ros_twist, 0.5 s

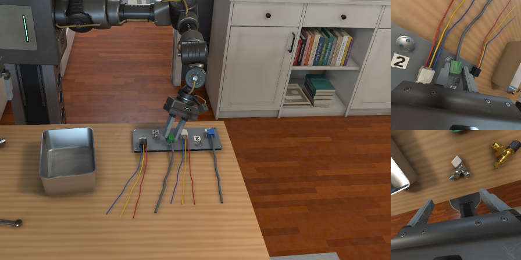R 455 38 182, 0 0 -100, 0 -100 0, 110. L 458 595 48, 37 -35 -86, 28 -84 47, 29. Camera 1601 541 913, -80 9 -59, 6 100 8

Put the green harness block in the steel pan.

right_twist: {linear: {x: 0.000, y: 0.000, z: 0.000}, angular: {x: 0.00, y: 0.00, z: 0.00}}
right_gripper: {position: 0.110}
left_twist: {linear: {x: 0.000, y: -0.002, z: 0.047}, angular: {x: 0.00, y: 0.00, z: 0.00}}
left_gripper: {position: 0.000}
